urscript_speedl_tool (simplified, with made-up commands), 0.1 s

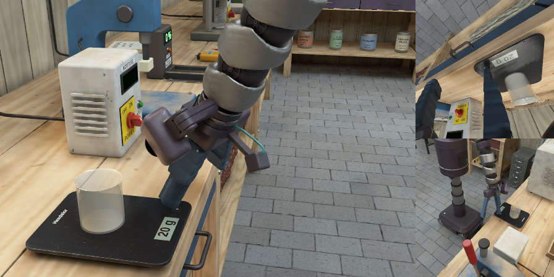R -58 393 656, -38 89 25, -55 0 -84, 116. Camera 429, 0 40 92, 100 0 0

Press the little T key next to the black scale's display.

speedl(in_tool([-0.038, -0.001, -0.069, 0.00, 0.00, 0.00]), a=5)
rq_move(0)
